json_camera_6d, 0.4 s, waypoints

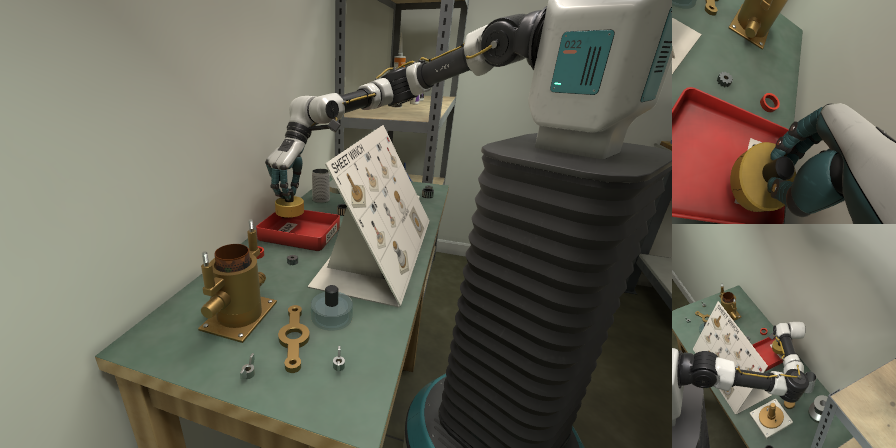R -123 -82 969, 0 91 41, -54 34 -77, 15, tips 14 30 124, 23 60 126, 5 60 125, -10 43 56, -22 42 50. Base. Camera 434, 1 -91 -41
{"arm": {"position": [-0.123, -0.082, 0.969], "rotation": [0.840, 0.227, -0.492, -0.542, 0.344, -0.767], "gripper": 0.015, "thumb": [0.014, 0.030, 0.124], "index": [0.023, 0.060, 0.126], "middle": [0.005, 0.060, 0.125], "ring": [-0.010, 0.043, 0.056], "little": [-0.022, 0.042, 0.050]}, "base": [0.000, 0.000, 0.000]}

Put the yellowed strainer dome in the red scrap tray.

{"arm": {"position": [-0.121, -0.064, 0.977], "rotation": [0.840, 0.226, -0.492, -0.542, 0.345, -0.766], "gripper": 0.000, "thumb": [0.017, 0.062, 0.111], "index": [0.020, 0.041, 0.118], "middle": [0.006, 0.046, 0.118], "ring": [-0.010, 0.042, 0.056], "little": [-0.021, 0.041, 0.051]}, "base": [0.000, 0.000, 0.000]}
